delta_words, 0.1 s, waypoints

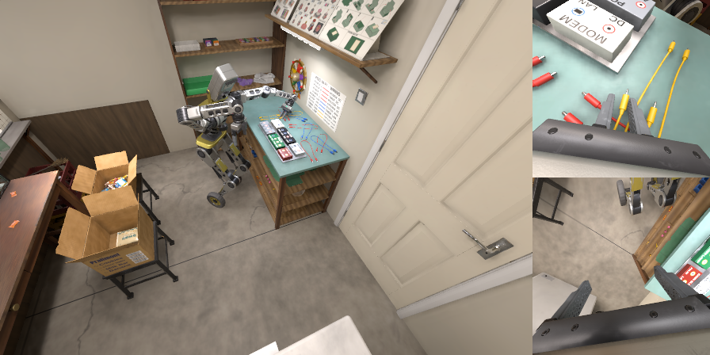R -144 772 1042, 0 100 0, 40 0 92, 110. L 173 1065 1781, -50 74 -44, -66 0 75, 24. Base. Camera 1882, 2 73 68, 100 -2 0

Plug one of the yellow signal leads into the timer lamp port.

L up 1 cw 1 B500500500
